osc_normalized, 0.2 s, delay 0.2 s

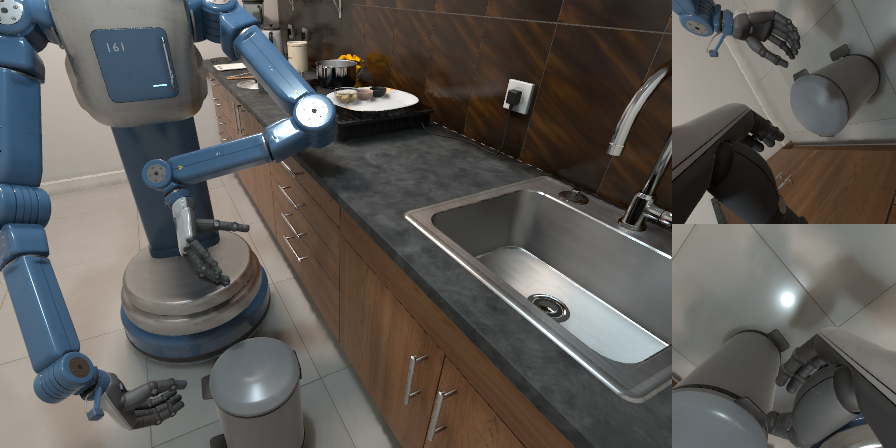R 680 -105 369, -17 92 -36, 5 -35 -93, 41, tips 21 36 177, 30 97 178, 6 98 178, -18 98 173, -39 101 155. L 525 117 654, 35 81 -48, -66 57 49, 136, tips 21 15 175, 30 -147 178, 6 -149 178, -18 -150 173, -39 -143 148. Camera 1396 16 1280, -76 36 -54, 43 90 0

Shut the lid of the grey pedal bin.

[0.002, -0.128, 0.044, 0.000, 0.000, 0.000, -0.05, -0.001, -0.043, 0.000, 0.000, 0.044, 0.000, 0.000, 0.038, 0.000, 0.000, 0.040, 0.002, -0.002, 0.040, 0.000, 0.000, -0.002, 0.001, 0.000, 0.000, 0.000, -1.00, 0.000, 0.000, 0.000, 0.000, 0.000, 0.000, 0.000, 0.000, 0.000, 0.000, 0.000, 0.000, 0.000, 0.000, 0.000]
